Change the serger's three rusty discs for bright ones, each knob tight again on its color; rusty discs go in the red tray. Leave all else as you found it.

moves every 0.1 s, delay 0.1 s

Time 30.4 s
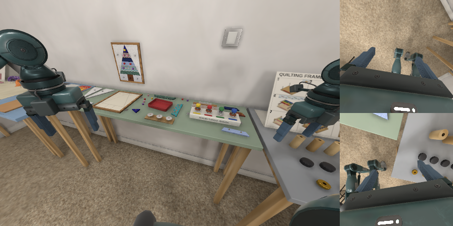C534 R605575320499600499598501518110e628516249 L429562316499600500599501517110e380519260 E490534

hold
B503498496
B510494485
B521488470
B531482455
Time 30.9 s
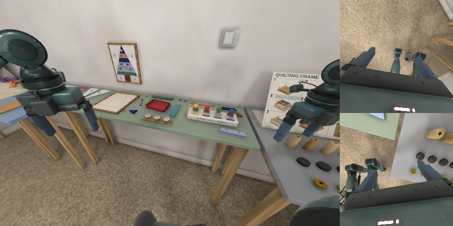C534 R605575320500600500598500518110e628516250 L429562316500600500599500517110e380519258 E490534

B539477443
B543473435
B547471430
B549470427
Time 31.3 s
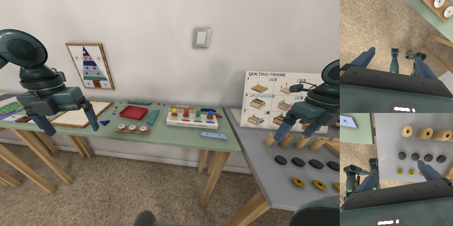C534 R605575320500600500598501518110e627516250 L429562316500600500599500517110e379519254 E490534

B548470429
B543472434
B538476441
B531481453
